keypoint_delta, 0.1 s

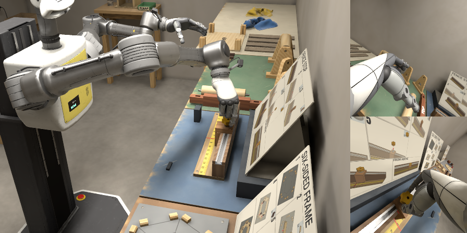R 172 632 1094, 0 100 2, 20 2 -98, 22, tips 14 24 134, 17 76 136, 7 48 68, -11 47 60. L 73 486 1603, 54 38 -75, -84 22 -49, 104, tips 9 10 133, 25 -112 135, 6 -113 135, -11 -113 131. Base. Camera 750, -1 49 87, 100 2 0

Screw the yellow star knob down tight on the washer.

R500499503509501481488500510t501512498i501488497m500499501r500499500 L500500500499500500499500500 B500500500
